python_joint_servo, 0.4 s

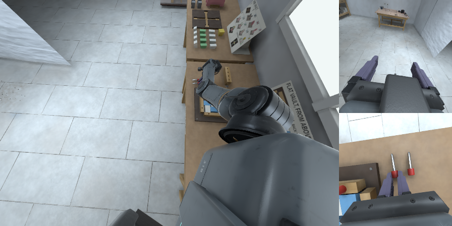R joints 25 29 88 45 41 -80 26, 237 -727 27, 29 15 -95, 46 -89 0, 16. L joints 29 8 20 128 -12 -88 8, 566 425 578, 88 31 -35, 32 -95 -2, 94. Torso joints 528. Base. Head -62 69. Camera 186 -49 875, 17 -32 -93, -88 -47 0
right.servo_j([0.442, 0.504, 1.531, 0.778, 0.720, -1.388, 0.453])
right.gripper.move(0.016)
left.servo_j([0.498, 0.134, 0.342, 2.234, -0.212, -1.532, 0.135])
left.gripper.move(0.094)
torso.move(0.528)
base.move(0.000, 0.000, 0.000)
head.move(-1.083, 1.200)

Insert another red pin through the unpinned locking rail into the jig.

right.servo_j([0.361, 0.304, 1.372, 1.289, 0.892, -1.581, 0.327])
right.gripper.move(0.000)
left.servo_j([0.499, 0.132, 0.345, 2.234, -0.212, -1.533, 0.131])
